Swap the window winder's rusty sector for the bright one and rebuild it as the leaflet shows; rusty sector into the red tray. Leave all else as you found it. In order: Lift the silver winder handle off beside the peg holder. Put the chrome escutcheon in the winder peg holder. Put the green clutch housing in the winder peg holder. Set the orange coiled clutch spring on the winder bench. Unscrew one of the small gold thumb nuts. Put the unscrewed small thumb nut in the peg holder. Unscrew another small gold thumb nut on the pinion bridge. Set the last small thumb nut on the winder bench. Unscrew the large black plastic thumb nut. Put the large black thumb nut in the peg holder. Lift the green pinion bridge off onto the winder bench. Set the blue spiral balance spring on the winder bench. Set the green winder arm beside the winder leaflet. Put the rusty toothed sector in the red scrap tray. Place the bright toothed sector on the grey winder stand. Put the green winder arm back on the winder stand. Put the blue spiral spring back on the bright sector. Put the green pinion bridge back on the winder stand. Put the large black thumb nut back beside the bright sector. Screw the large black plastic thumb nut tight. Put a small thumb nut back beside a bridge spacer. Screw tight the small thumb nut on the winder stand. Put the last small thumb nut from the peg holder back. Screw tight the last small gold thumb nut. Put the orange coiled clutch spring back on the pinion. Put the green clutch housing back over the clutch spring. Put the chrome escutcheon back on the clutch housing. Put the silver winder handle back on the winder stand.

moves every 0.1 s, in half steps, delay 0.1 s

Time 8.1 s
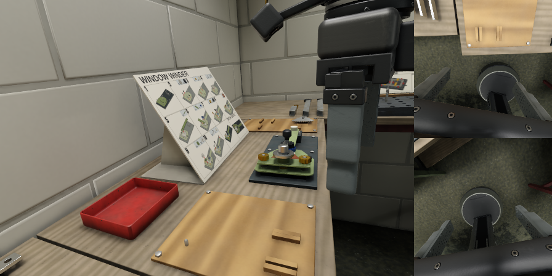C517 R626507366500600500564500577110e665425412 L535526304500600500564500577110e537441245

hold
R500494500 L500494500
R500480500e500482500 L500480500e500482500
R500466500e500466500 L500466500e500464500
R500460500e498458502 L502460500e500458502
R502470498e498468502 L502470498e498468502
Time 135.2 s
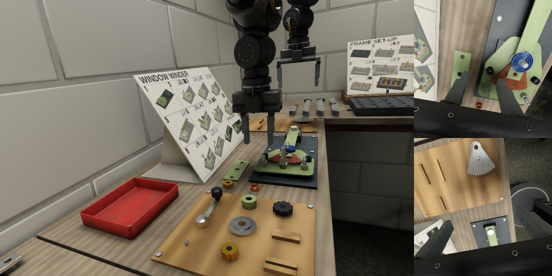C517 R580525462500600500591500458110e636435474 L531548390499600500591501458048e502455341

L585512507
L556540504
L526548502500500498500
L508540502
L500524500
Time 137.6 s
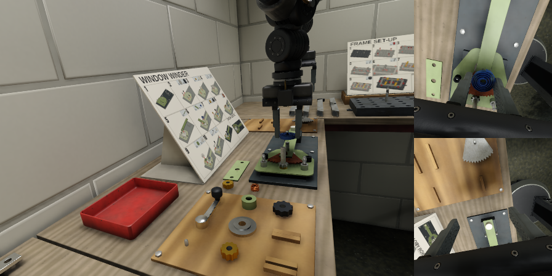C517 R575529452500600500591500458080e628437473 L547545391500600500591500458038e510453349

R455540408 L464492404
R455538408 L462518395
R455538408e409522457 L461534391
R457538410e412520452 L464540396
R458538413e415524448 L471558418
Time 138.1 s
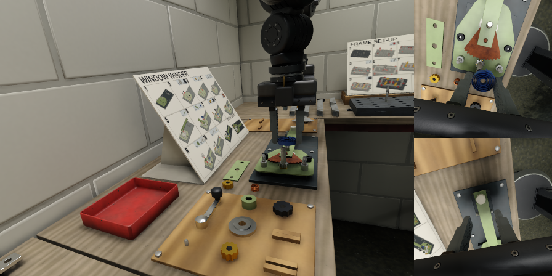C517 R564539428501600500591500458040e605442464 L539544368500600501591500458038e497450331

R458538413 L481580440
R463538426 L490580471
R472540441 L496568491
R485534468 L500544500
R494528488 L502526500
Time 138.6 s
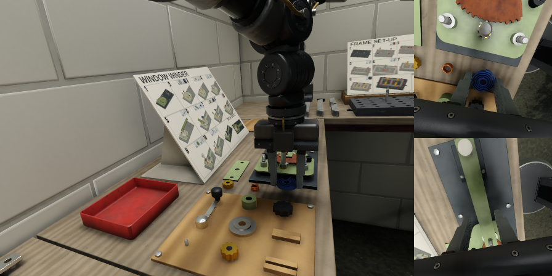C517 R555550408501600501591500457040e586450451 L534561355500600500591500458038e490465323

R500516500 L502510500
hold
L500500500
R500498500500498500500
hold
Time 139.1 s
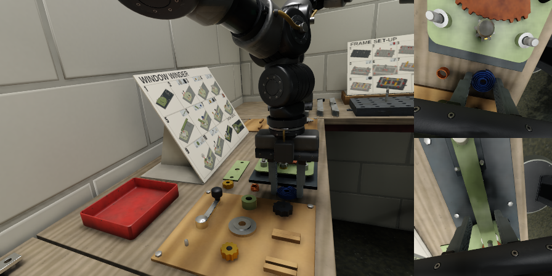C517 R554553407500600500591500458040e584453449 L534565355500600500591500458038e490469323

hold
R502500500 L500500500500500500511
hold
hold
hold
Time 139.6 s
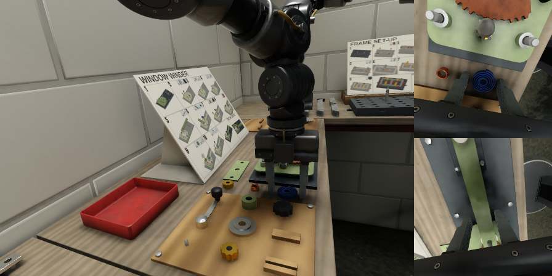C517 R554553407500600500591500458040e584453450 L534565355500600500591500458049e490469323

hold
R498508498
R498516498
R498518500500502500500
R498514500
R500508500
hold
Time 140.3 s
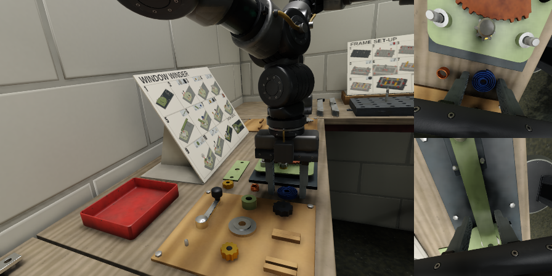C517 R554556407500600500591500457040e583455449 L534565355500600500591500458049e490469323

hold
hold
R500500500500500500460
hold
hold
hold
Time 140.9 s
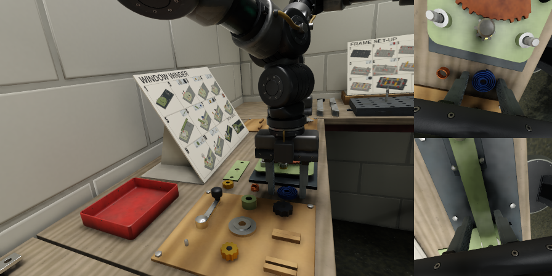C517 R554557407500600500591500457032e583456449 L534565355500600500591500458049e490469323

hold
R500480500
R500462500
R500444500
R495438505
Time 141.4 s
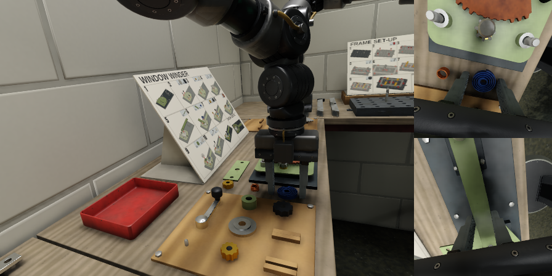C517 R554554407501600500591500458029e584453450 L534565355500600500591500458049e490469323

R477454528500500500500
R456482552e511486507
R444522567e501516506 L500500502
R439550570e491534502 L500500502
R441566571
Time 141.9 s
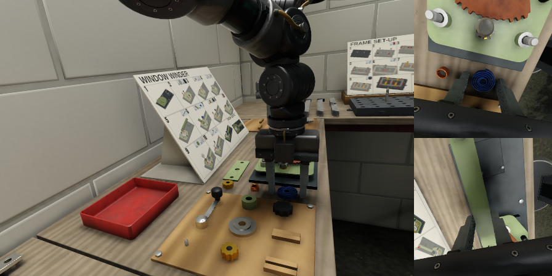C517 R546546415500600500591499458029e586448451 L534565355500600500591500458049e490469323

R444564567
R458558550
R475548531
R488536516
R497522505
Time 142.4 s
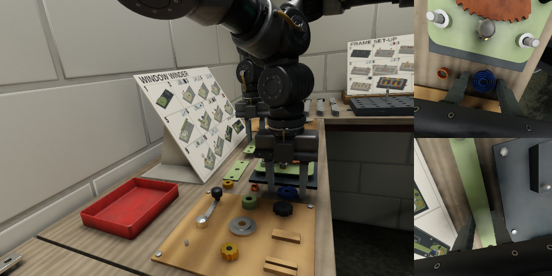C517 R534562430501600500591499458029e582460449 L534565355500600500591500458049e490469323

R500510500
hold
hold
hold
R500502498500500500511
hold
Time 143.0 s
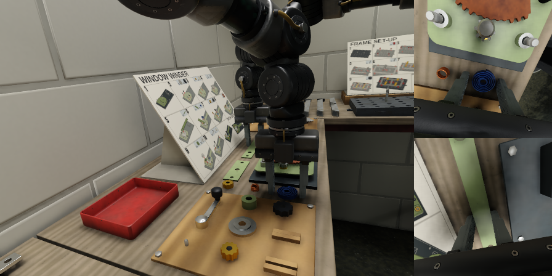C517 R533565430500600500591500458029e582462449 L534565355500600500591500458049e490469323

hold
hold
hold
R500480500 L500480500
R505458503500506500500 L501458504
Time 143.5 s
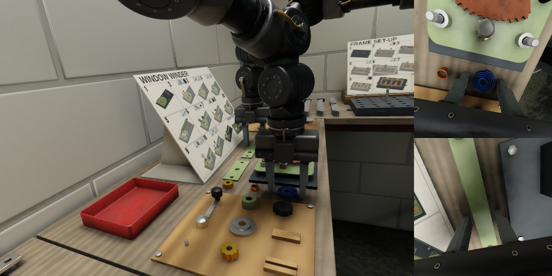C517 R533565430500600500591500458040e582463449 L534565355500600500591500458049e490469323

R520442519500528500500 L507436522e513438515
R540442533500556500500 L517430545
R555460549500578500500 L528440574
R565486558500592500500 L534462596
R568502560500596500500 L536478606
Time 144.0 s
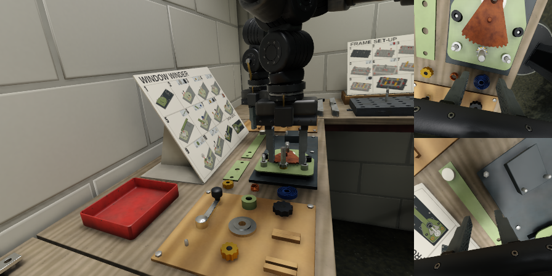C517 R542553438500600500565500424040e590456457 L538550366500600500591500458049e494456329

R567504558500598500500e572510553 L533488602
R567500556500598500500e571508547 L526514576
R567500556500598500500e572512543 L517540543
R567500556500598500500e575512539 L506548518
R565502556500596500500 L501538504
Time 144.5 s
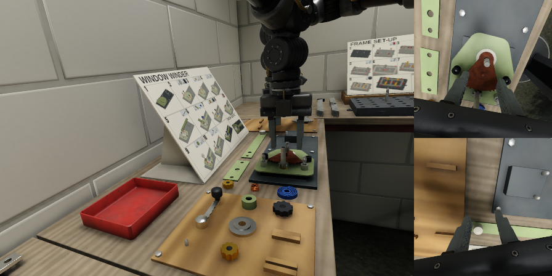C517 R559554453499600500483500402040e609459471 L544553385500600499591500458049e506458345

R565500558500598498500 L498522500
R567500558498598498500
R567502556500596500500e575502523
R567502558500598500500e574494519
R565500558500598500500e567494513
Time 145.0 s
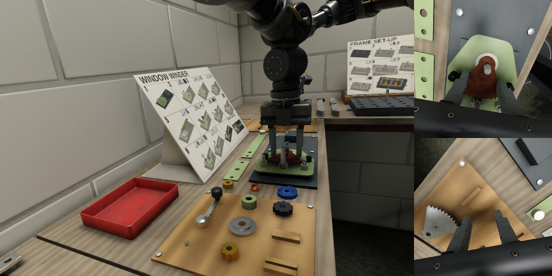C517 R576554468500600500414500450040e629462479 L544557386500600500591500458049e506462346

R565500558500598500500e569504511
R563500555500592500500e570510509
R558502550500586500500e560508505
R547502539500566498500e544506504
R531500525500544498500
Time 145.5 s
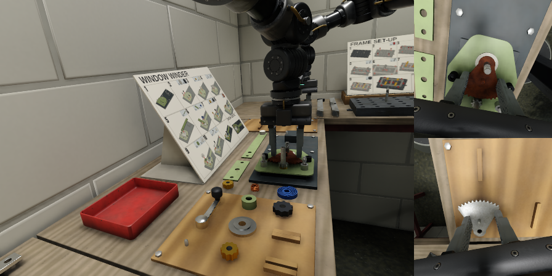C517 R592554483499600500404500529040e647462482 L544557386500600500591500458049e506462346

R514498511500522500500
hold
hold
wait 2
L500500500500502500460
L500500500500502500460
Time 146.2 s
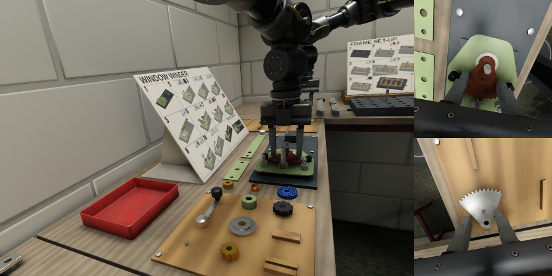C517 R595554485500600500409500542040e651463482 L544557385500600500591500458049e506462346

L500500500500500500460
L500500500500500500460
L500500500500500500472
hold
hold
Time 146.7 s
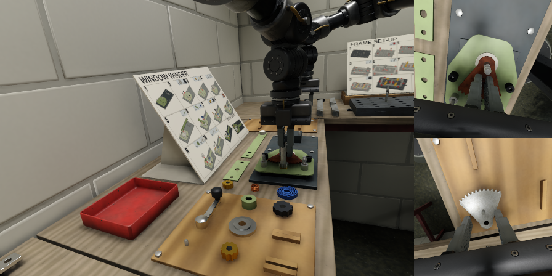C517 R595554485500600500409500542040e651463482 L544557386500600500591500458006e506462346

hold
hold
R498514500500500500477
R498526500
R498530500
R500526500
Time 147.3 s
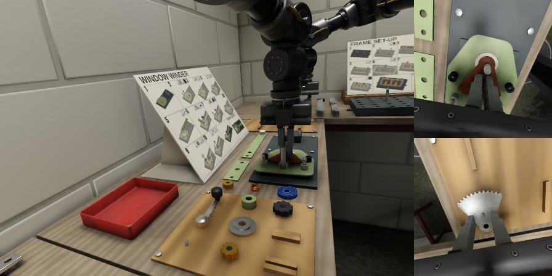C517 R594558485500600500409500542021e650464482 L544557386500600500591500458006e506462346

R500516498
hold
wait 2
R500500500500500500483
hold
hold
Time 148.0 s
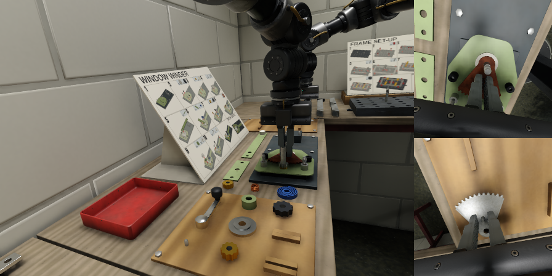C517 R594560485500600500409500542017e650466482 L544557386500600500591500458006e506462346

hold
hold
hold
hold
R498478498 L500480498
R496458491 L500462498
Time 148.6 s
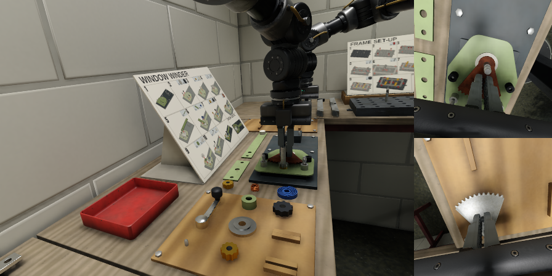C517 R594560485500600500409500542006e649466482 L544557386500600500591500458006e506462346

R481444465e488460497 L500446500
R467444435e464450494 L500442498e506450493
R454458412e444462492 L498432498e509424488
R449480400500500498500e432482491 L491430496e508420481
R446490396e423492489 L462436487e488436460
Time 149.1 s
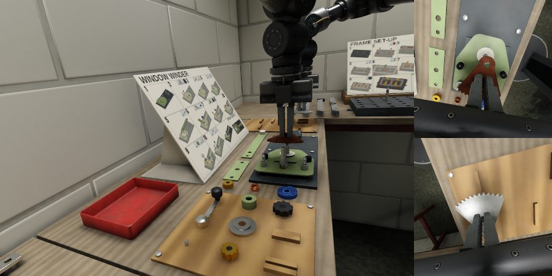C517 R587549471500600500409500542006e644458481 L544542385500600500591500458006e507450344

R446494396e414482481 L430454476e468462442
R444494395e408472473 L403482466e452486430
R444490395e407476467 L392508461e452504432
R446490396e406486462 L390522461
R448492396e403494456 L391522463
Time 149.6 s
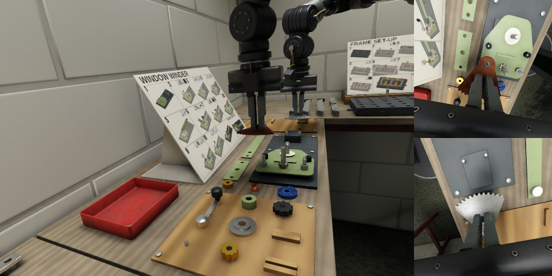C517 R573547444500600501409500542006e621453475 L523536378501600500591499458006e499441330

R447492398e405494450 L393520464
R448492396e406496444 L393522464
R446492394e410496437 L392522461e468528444
R446492396e411496431 L392522461e473528447
R446492396e416498426 L392522461e479524456
